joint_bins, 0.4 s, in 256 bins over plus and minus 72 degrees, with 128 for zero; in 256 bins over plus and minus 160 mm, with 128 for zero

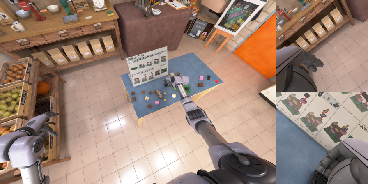R joints 24 27 58 39 -51 -24, 577 -496 42, 0 0 -100, 100 9 0, 26, tips 14 26 124, 22 66 125, 5 67 125, -11 40 61, -27 38 55. L joints 11 36 130 32 -97 22, 471 365 308, 0 0 -100, -100 0 0, 96, tips 15 12 123, 26 -105 124, 5 -106 125, -16 -106 122, -40 -102 103. Torso joints 528. Base. Head -23 62. Camera 219 -25 843, 43 -18 -88, -39 -92 0

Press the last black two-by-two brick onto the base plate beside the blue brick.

119 133 137 98 131 188 29 128 128 128 128 128 128 128 128 128 128 129 126 128 128 127 128 128 128 128 128 128 255 128 128 128 128 128 128 128 128 128 128 128 128 128 128 128 128 128 128 128 128 128
